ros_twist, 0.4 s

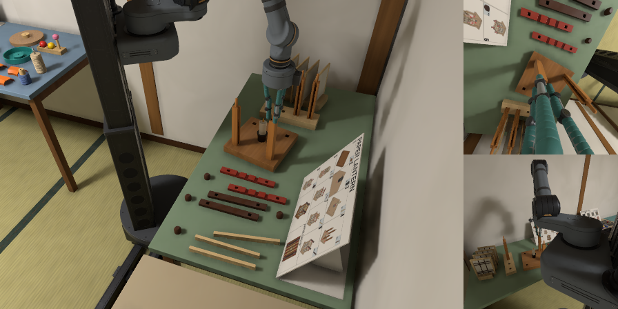R 432 -308 232, 0 -1 -100, -91 -42 0, 22. Base. Camera 46 -1245 999, 18 70 -69, 97 -24 0

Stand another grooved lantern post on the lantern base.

twist: {linear: {x: 0.010, y: 0.015, z: 0.124}, angular: {x: 0.00, y: 0.00, z: 0.00}}
gripper: {position: 0.022}
cmd_vel: {linear: {x: 0.000, y: 0.000}, angular: {z: 0.000}}
